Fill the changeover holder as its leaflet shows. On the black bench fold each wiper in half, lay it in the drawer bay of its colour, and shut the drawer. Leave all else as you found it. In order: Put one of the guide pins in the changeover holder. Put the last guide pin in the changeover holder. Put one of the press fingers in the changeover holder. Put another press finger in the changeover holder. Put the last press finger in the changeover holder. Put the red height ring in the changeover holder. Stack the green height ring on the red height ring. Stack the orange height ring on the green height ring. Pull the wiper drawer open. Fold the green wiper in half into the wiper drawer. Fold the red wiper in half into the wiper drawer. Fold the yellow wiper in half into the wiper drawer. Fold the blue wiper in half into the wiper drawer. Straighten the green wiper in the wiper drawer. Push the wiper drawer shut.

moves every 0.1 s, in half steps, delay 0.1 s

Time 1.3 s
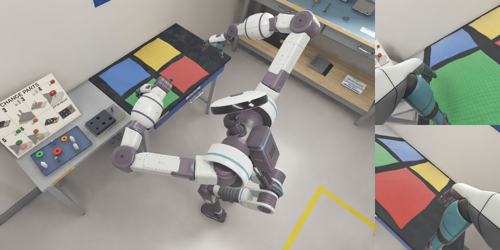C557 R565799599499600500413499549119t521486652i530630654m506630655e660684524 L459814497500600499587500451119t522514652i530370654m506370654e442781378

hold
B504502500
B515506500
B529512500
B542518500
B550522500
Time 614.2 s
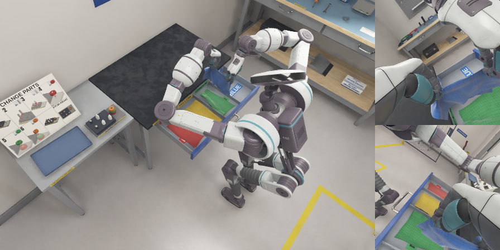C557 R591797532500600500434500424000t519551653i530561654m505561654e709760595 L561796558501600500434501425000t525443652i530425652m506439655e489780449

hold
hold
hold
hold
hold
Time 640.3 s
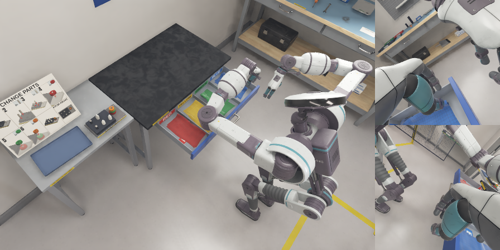C557 R667828531500600501434500425023t521537653i530579654m506580654e791767534 L636827558500600500434500424023t521463653i530421654m506420654e549793452

hold
hold
L486500497t500498500i500501500m500502500
L470500495t500499500m500501500
L458500492t500492498i500504499m500502499
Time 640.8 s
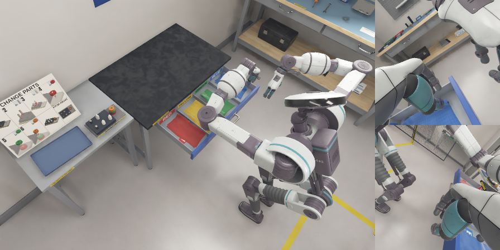C557 R667828531500600500434500425023t521537653i530579654m506580654e791767534 L634828557499600500435500424021t521463653i530421654m506421654e549793451

L454500492t500499500i500501500m500501500
L452500492m501500500
L448500492t501492498i500505499m500503499
L442502491t500501500i500500501m500501500
L436502491t500499500i500501500e475498469
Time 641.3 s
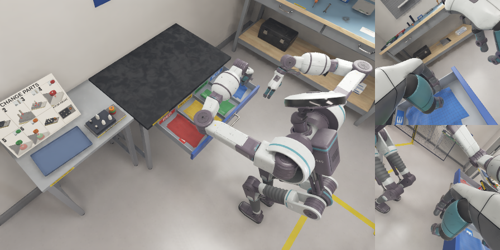C557 R667828531500600500434500425023t521537653i530579654m506580654e791767534 L622827555500600500434500424012t522457652i530425654m506423654e544794445

L430502491t500492497i500505498m500503499e473496467
L428500489t500502501i500501500m500500501e474498465
L424500489t500497500i500503500m500501500e476502463
L422500491500500500500t501494498i500505499m500502499e478500465
L420500492t500504501i500498501m500500501e479500467
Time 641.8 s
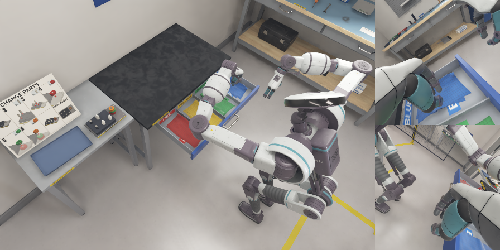C557 R667828531500600500434500425023t521537653i530579654m506580654e791767534 L603827553500600500434500424010t522456652i530427654m506424654e537794436

L422502493i500496501m500499501e481500469
L424504493e485500473
L430508495e487502475
L434514495e489504479
L438520495
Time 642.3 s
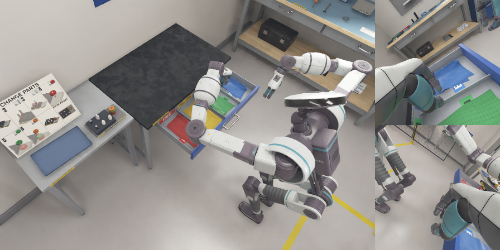C557 R667828531500600500434500425023t521537653i530579654m506580654e791767534 L584829551500600500434500425015t522459653i530424655m506424655e533795428

L444522498
L448524498
L454522498
L462522498
L468520499
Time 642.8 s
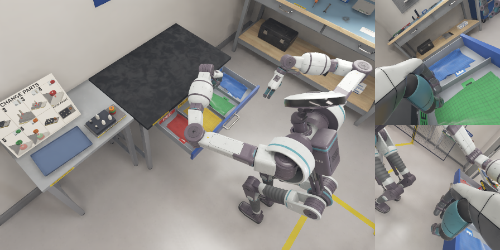C557 R667828531500600500434500425023t521537653i530579654m506580654e791767534 L570834550500600500434500425015t522460653i530424655m506424655e531797424

L470518499
L472516501
L476514501
L488510499
L496504500
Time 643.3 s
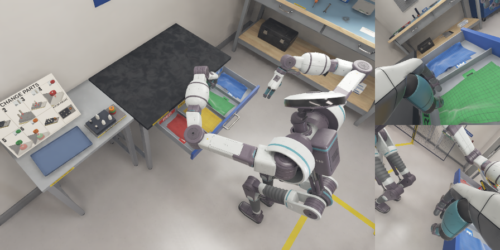C557 R667828531500600500434500425023t521537653i530579654m506580654e791767534 L563839550500600500434500425015t522460653i530424655m506424655e531799423

hold
hold
L500504500
L500508500
L500512500
L500512500498500502500e500496502
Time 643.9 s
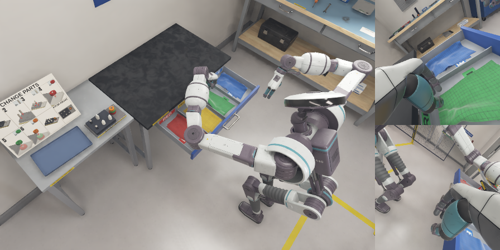C557 R667828531500600500434500425023t521537653i530579654m506580654e791767534 L563840550500600500434500425015t522460653i530424655m506424655e531800423

L500514500e500494504
L500516502498500502500
L500520500498500502500
L502522500498500502500
L502522500498500502500
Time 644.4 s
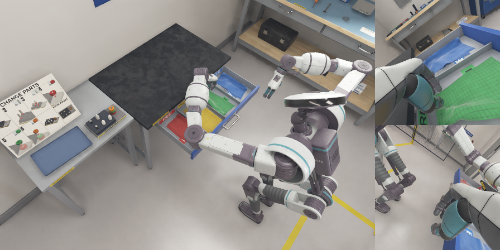C557 R667828531500600500434500425023t521537653i530579654m506580654e791767534 L563844550498600498434497425015t522460653i530424655m506424655e531800423

L502522500498500502500
L500518500498500502500
L500518500
L500516502498500502500
L500514502
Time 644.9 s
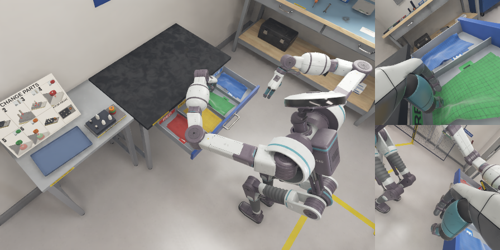C557 R667828531500600500434500425023t521537653i530579654m506580654e791767534 L563850550497600496434495425015t522460653i530424655m506424655e532802424

L500510500
L498510498500500502500
hold
L500502500
hold
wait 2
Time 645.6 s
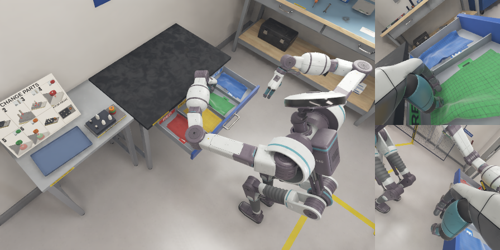C557 R667828531500600500434500425023t521537653i530579654m506580654e791767534 L563852550496600496434494425015t522460653i530424655m506424655e533803424

L500502500
hold
L500504500
L500504500
L500504500
L500504500
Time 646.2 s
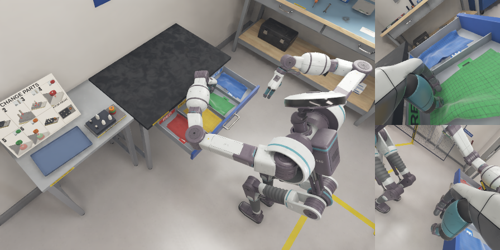C557 R667828531500600500434500425023t521537653i530579654m506580654e791767534 L563853550496600496434494425015t522460653i530425655m506424655e533803424

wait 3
Lt498517500
Lt496524501
Lt495528502
Lt496518501
Lt497514500
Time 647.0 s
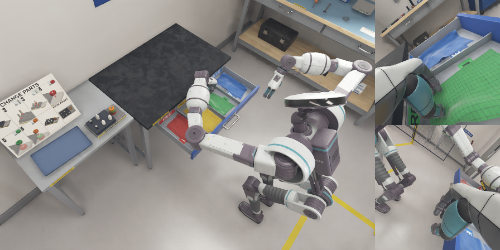C557 R667828531500600500434500425023t521537653i530579654m506580654e791767534 L563853550496600496434494425038t518483655i530425654m506424655e533804424

Lt497514499
Lt498513499
Lt498512499
Lt498512499
Lt498511498
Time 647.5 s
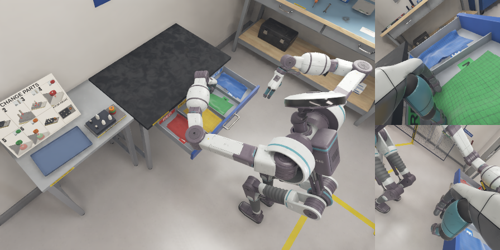C557 R667828531500600500434500425023t521537653i530579654m506580654e791767534 L563853550496600496434494425053t515499654i530426654m506424655e533804424

hold
hold
hold
L500496500
L500492500
L500486502
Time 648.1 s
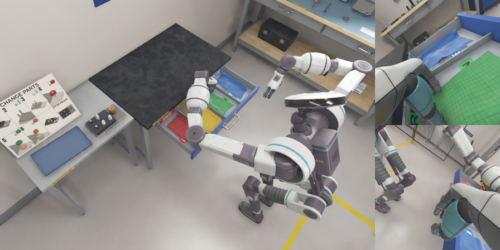C557 R667828531500600500434500425023t521537653i530579654m506580654e791767534 L563853550496600496434494425063t513508653i530426654m506424655e533803424

L500482502
L500476500m500500499
L500474500498500498500
L500482500
L500494500500500500500
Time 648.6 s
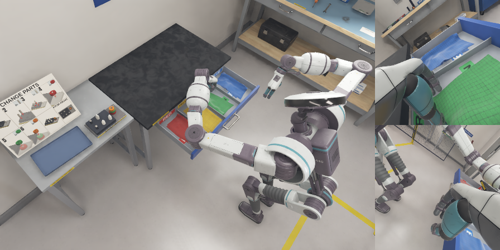C557 R667828531500600500434500425023t521537653i530579654m506580654e791767534 L563848550496600495434494425063t513508653i530424655m506424654e533801425

L500500500
hold
L500498500t508499501i500502500m500501501
L502490498t508495501m500502501
L504478496502500498500t507492501
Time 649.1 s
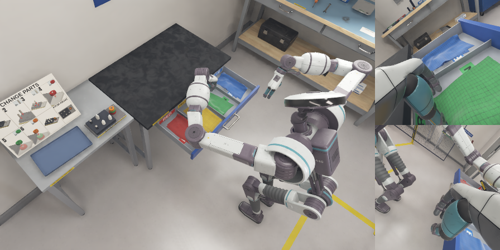C557 R667828531500600500434500425023t521537653i530579654m506580654e791767534 L563846550496600495434494425062t517507653i530425655m506424654e533801425

L506464494504500496500t503490500i500501500m500502500
L510458490506500496500t501491500
L519452487506500496500t500491500
L529454483506500496500t500491500
L539464476506500500500t500489500e485488475
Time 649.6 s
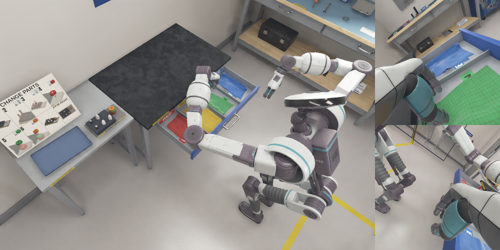C557 R667828531500600500434500425023t521537653i530579654m506580654e791767534 L566836548499600500434499424046t521493654i530427655m506427655e531799422

L547476470504500504500t500489500
L554480466504500504500t500488500
L558484465504500504500t500488500
L558486465506500504500t500488499
L558486465506502504500t500488499
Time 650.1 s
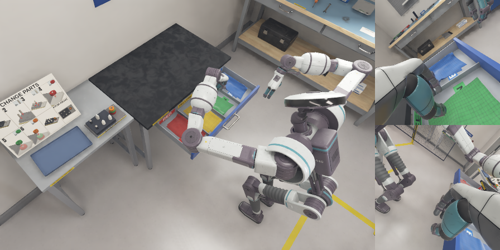C557 R667828531500600500434500425023t521537653i530579654m506580654e791767534 L579830540495600504435500424029t522476654i530427655m506427655e527798416

L558488463504500504500t500488500e493492486
L558490463504500506500t500488500
L558494465504500506500t500498500i500501500
L560498465504500506500t500492498i500506498m500503499
L560502465506500506500t500498500i500501500m500500499
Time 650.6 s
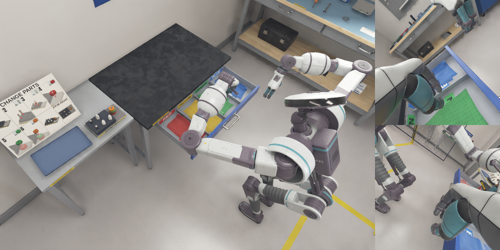C557 R667828531500600500434500425023t521537653i530579654m506580654e791767534 L594828530489599509435500424015t522463653i530427655m506427655e526797413

L560502463506500506500t500495500i500499500m500499500
L560502463506502506500t500501500i500498500m500499500e500500500
L560502465506502506500t501491497i500505498m500503499e500498504
L560502465506500506500t499499500i500499500m500500501
L560502465504500506500t500494499i500502500m500501500
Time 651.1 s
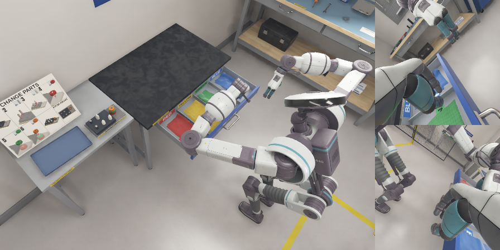C557 R667828531500600500434500425023t521537653i530579654m506580654e791767534 L610828521483597515434500425006t522456652i530431653m506429654e526797412

L560502463506500506500t501490497i500505498m500502499
L558504465506500506500t500502501i500497501m500498500
L554508466506500506500m500498501
L547516470506500506500i500495502
L539532476506500508500
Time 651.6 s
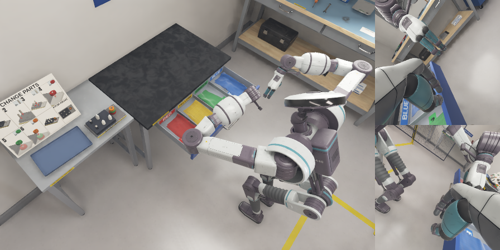C557 R667828531500600500434500425023t521537653i530579654m506580654e791767534 L624830512478595520435500424008t522455653i530427654m506427654e528800417

L529544483508500510500e512524509
L517556489509500512500
L508562492510500510500
L502560498506500506500
L496548504504500504500
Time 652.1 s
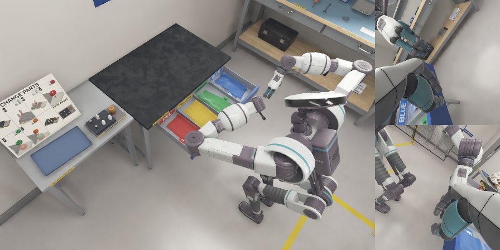C557 R667828531500600500434500425023t521537653i530579654m506580654e791767534 L629843509469591527435500424010t522457653i530427655m506427655e532808418

L494534506
L494522506
hold
L498504500
hold
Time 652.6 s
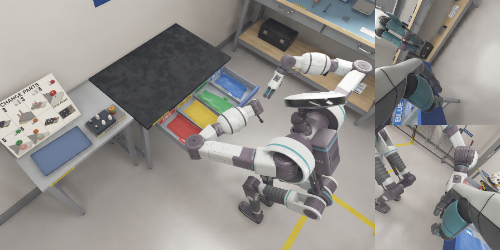C557 R667828531500600500434500425023t521537653i530579654m506580654e791767534 L628849510468591528435500424010t522457653i530427655m506427655e533813415

L500500500
hold
L498500504500502500500
L496500506
L492500506
L492500506502500502500
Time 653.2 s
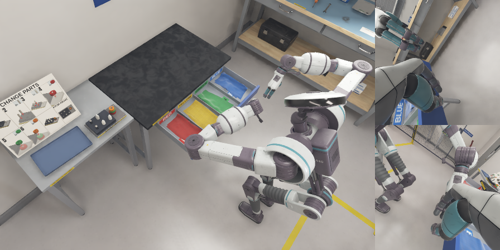C557 R667828531500600500434500425023t521537653i530579654m506580654e791767534 L627849511468591528434500425010t522457653i530427655m506427655e532813415

L492500508
L494500508e496490502
L492500508
L490500508
L488500509
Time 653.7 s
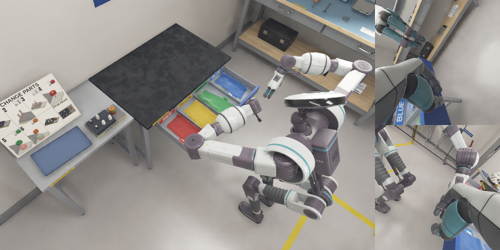C557 R667828531500600500434500425023t521537653i530579654m506580654e791767534 L625849512468590529434500425010t522457653i530427655m506427655e532811414

L485500513502500502500
L483500515
L481500515502500502500
L479500517
L479500517502498502500m499500499
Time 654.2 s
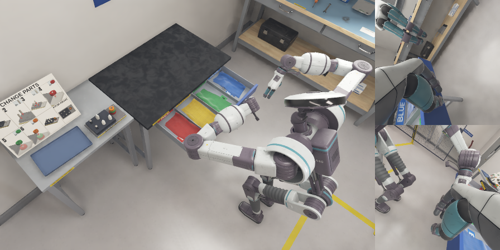C557 R667828531500600500434500425023t521537653i530579654m506580654e791767534 L622849515467590529434500425010t522457653i530427655m506427655e531811414

L477500519
L475500521502500502500
L471500523504500502500
L471500525m500499501
L469500525502500504500e494486498
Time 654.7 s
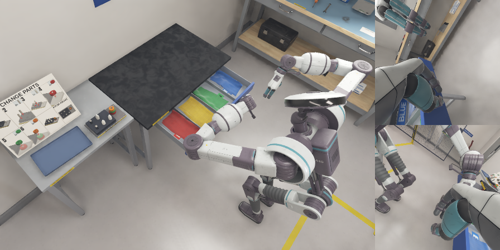C557 R667828531500600500434500425023t521537653i530579654m506580654e791767534 L616849521465589531434500425010t522457653i530427655m505427654e530810413

L469500527502500504500e494484500
L469500527m500499501e494490498
L469502527504500502500e496494498
L469502527
L469502527502498504500
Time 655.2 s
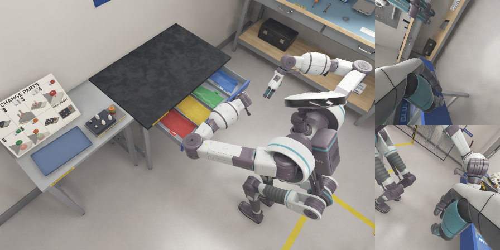C557 R667828531500600500434500425023t521537653i530579654m506580654e791767534 L609849527463587533434500425010t522457653i530427655m506427654e529807412

L469502527502498504500
L469502525502500502500
L469502525504500502500m500498501
L469502527
L471502527502500502500
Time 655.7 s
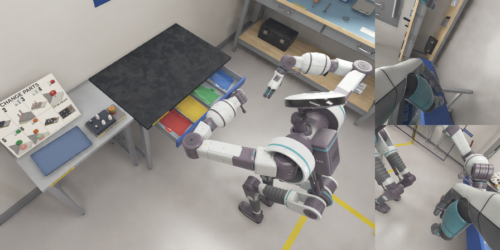C557 R667828531500600500434500425023t521537653i530579654m506580654e791767534 L601850534461586534434500425010t522457653i530427655m506427654e528805412

L469500527502500502500
L471502527502500502500m500498501e498488502
L469500527502500504500e498488504
L471500527504500504500e498492504
L471502525
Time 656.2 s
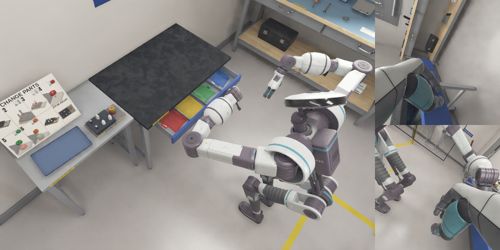C557 R667828531500600500434500425023t521537653i530579654m506580654e791767534 L593850540459584535434499425010t522457653i530427655m506427654e528803413

L471502525502500502500
L469502527502500502500
L471502527502500502500m499498501
L469502527502500502500
L471502527502500502500
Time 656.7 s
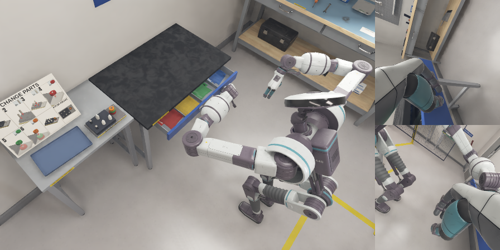C557 R667828531500600501434501425023t521537653i530579654m506580654e791767534 L586850547458583537434500425010t522457653i530427655m506427654e528802414

L469500525
L471500525
L473500525e500490506
L475500523502498500500e502492508
L477500521e500492506
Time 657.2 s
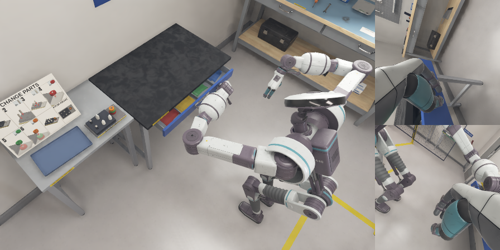C557 R667828531500600501434501425023t521537653i530579654m506580654e791767534 L579850553457582537434500425010t522457653i530427655m506427654e528800416

L477500519
L479500517
L481502515
L485502515
L485502513
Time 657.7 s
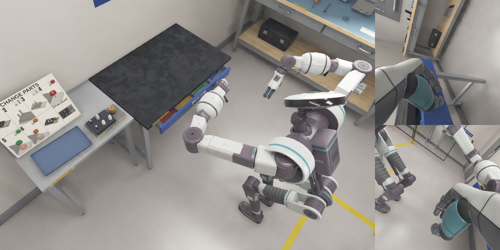C557 R667828531500600500434500425023t521537653i530579654m506580654e791767534 L574850558457582538434500425010t522457653i530427655m505426655e528799418

L485502511m500498501
L488502509
L490502510
L490502508
L492502508
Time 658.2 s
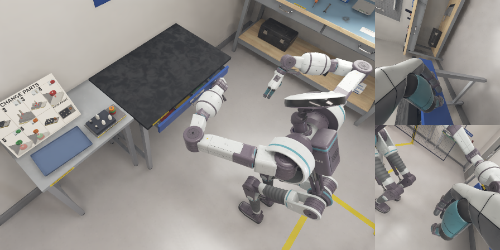C557 R667828531500600500434500425023t521537653i530579654m506580654e791767534 L571850560457582538434500425010t522457653i530427655m506427654e529798419

L492502508m500499501
L492502506
hold
hold
hold
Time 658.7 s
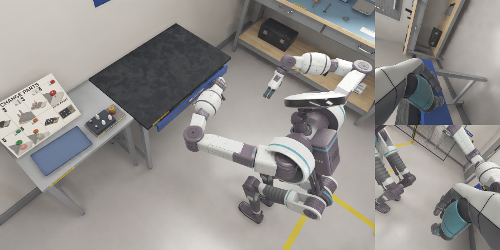C557 R667828531500600500434500425023t521537653i530579654m506580654e791767534 L569850562457582538434500425010t522457653i530427655m506426655e529798420

hold
L496502504
L494500508
L492500508
L492500508
L492500508m500499500
L490500508
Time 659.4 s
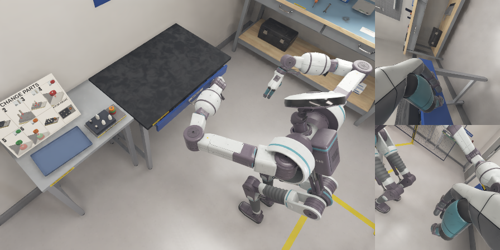C557 R667828531500600500434500425023t521537653i530579654m506580654e791767534 L568850563457582538434500425010t522457653i530427655m506427655e529798420

L490500508
L492500508
L492500508
L492500508
L492500508
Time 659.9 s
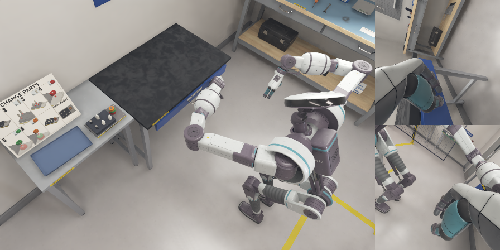C557 R667828531500600500434500425023t521537653i530579654m506580654e791767534 L566850564457582538434500425010t522457653i530427655m506426654e529797421

L492500508m500500501
L492500508
L494500506
L494502506m499500500
L494502506
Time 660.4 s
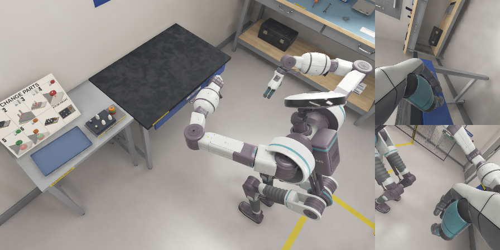C557 R667828531500600500434500425023t521537653i530579654m506580654e791767534 L564850566457582538434500425010t522457653i530427655m506427655e530797422

hold
L494500504e500490504
L494500504
L492500506m500499500
L492500506500500500500
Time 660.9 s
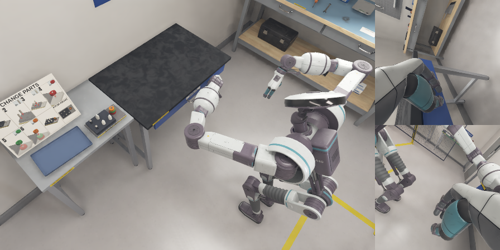C557 R667828531500600500434500425023t521537653i530579654m506580654e791767534 L564850567457582538434500425010t522457653i530427655m505427654e530796423

L490500506
L498500498m500498501
hold
Lm500498501
Lm500499501
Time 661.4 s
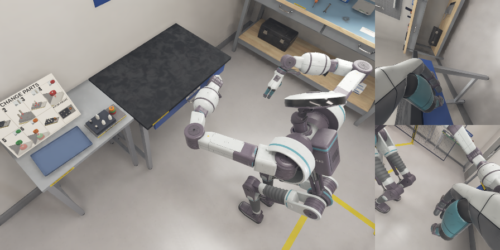C557 R667828531500600500434500425023t521537653i530579654m506580654e791767534 L563850567457582538434500425010t522457653i530427655m506427654e530796422

hold
hold
Rt500496500i500504500m500504500 L502500498t500503500i500496500m500495501
Rt500492500i500508500m500507500 L506500496t500507500i500493500m500490501
Rt500489500i500511500m500510500 L510500492t500510500i500490500m500488500
Rt500489500i500512500m500511500 L512498493t500512500i500489500m500490499
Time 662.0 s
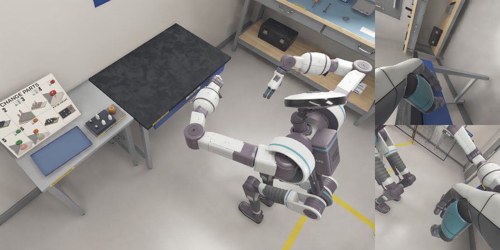C557 R667828531500600500434500425032t521532653i530584654m506585654e791767534 L564850566457582538434500425020t522461653i530423655m506420655e530796422

Rt500489500i500511500m500511500 L512496491t500512500i500488500m500491499
Rt500489500i500511500m500511500 L512496491t500512500i500488500m500491500
Rt500488500i500511500m500511500 L513498489498500498500t500512500i500488500m500490500
Rt500488500i500511500m500511500 L513496489t500512500i500489500m500489500
Rt500488500i500511500m500511500 L513494487t500512500i500489500m500489500
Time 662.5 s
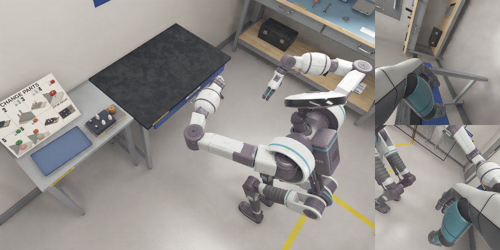C557 R667828531500600500434500425067t521515653i530602654m506602654e791767534 L567849563458582537434500425054t521479653i530405655m506405655e529796421

Rt500488500i500511500m500512500 L515494485498500500500t500511500i500489500m500488500
Rt500488500i500511500m500512500 L515494483t500511500i500489500m500489500
Rt500488500i500511500m500512500 L515492481498500498500t500511500i500489500m500489500
Rt500489500i500508501m500511500 L513492479t500512500i500489500m500489500
Rt501489499i500511499m500511500 L515492477498500498500t500512500i500489500m500488500
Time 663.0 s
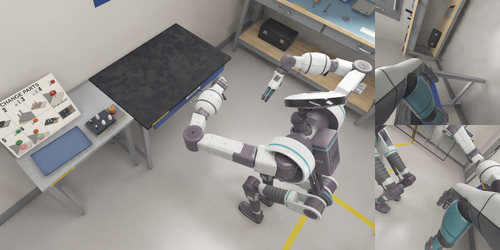C557 R667828531500600500434500425103t521496653i530619655m506620654e791767534 L571848559458583536434500425088t521496653i530387655m506388655e528796419

Rt501492499i500509499m500509500 L515490477498500498500t500512500i500489500m500488500e492490490
L515488475498500496500t500511499m500489500
Rm500502500 L513486471496500496500t500508498i500494499m500492499
L513486467i500495499m500495500
L512482464496500498500
